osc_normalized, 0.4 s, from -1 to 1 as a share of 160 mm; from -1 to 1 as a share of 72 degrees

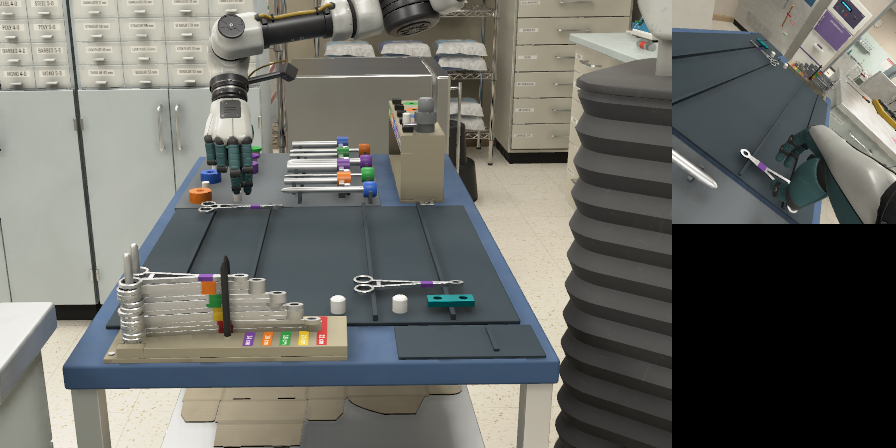R 331 -628 58, 0 0 -100, 71 71 0, 24, tips 15 27 124, 24 67 126, 6 66 125, -10 40 66, -21 39 59. Base. Camera 1282 376 426, -73 -61 -31, -64 77 -1

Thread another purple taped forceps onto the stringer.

[-0.007, 0.039, -0.098, 0.000, 0.000, 0.000, 0.49, 0.000, 0.000, 0.000, 0.000, 0.000, 0.000, 0.000, 0.000, 0.000, 0.000, 0.000, 0.000, 0.000, 0.000, 0.000, 0.000, 0.000, 0.000]
